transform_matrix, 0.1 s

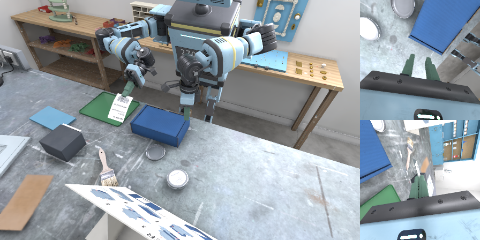R 609 -142 183, 91 1 -40, 40 1 91, 0. L 591 135 161, 0 0 -100, -96 -29 0, 28. Base. Camera 1161 338 698, -67 -28 -69, -40 92 2
right matrix: -0.011 0.404 0.915 0.609 1.000 0.011 0.007 -0.142 -0.007 0.915 -0.404 0.183; gripper: 0.000
left matrix: 0.290 -0.957 -0.003 0.591 -0.957 -0.290 0.002 0.135 -0.002 0.002 -1.000 0.161; gripper: 0.028
base: 0.000 0.000 0.000

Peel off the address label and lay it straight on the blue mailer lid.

right matrix: -0.020 0.508 0.861 0.583 1.000 0.015 0.015 -0.084 -0.006 0.861 -0.508 0.182
left matrix: 0.290 -0.957 -0.002 0.591 -0.957 -0.290 0.001 0.135 -0.001 0.002 -1.000 0.162
